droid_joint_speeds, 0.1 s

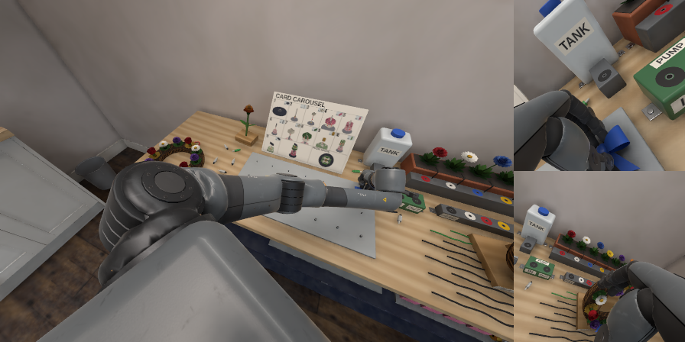R joints 30 79 2 126 74 -93 43, 520 -312 419, 0 0 -100, 100 0 0, 96, tips 17 -13 122, 29 106 123, 6 107 125, -18 107 121. L joints 55 3 -52 43 9 -67 77, 717 16 39, 0 0 -100, -92 -38 0, 15, tips 16 -31 124, 25 -63 125, 6 -62 125, -13 -40 67. Torso joints 718. Base. Head 45 50. Camera 105 54 648, 46 46 -76, 71 -71 0

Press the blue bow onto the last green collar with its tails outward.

[0.00, 0.00, 0.00, 0.00, 0.00, 0.00, 0.00, 0.00, 0.000, 0.000, 0.000, 0.000, 0.000, 0.000, 0.000, 0.000, 0.000, 0.000, 0.000, 0.000, 0.00, 0.00, 0.00, 0.00, 0.00, 0.00, 0.00, 1.00, 0.008, -0.073, -0.018, -0.003, 0.042, -0.006, 0.000, 0.035, -0.018, 0.000, 0.000, -0.010, 0.000, 0.000, 0.000, 0.00, 0.00, 0.00]
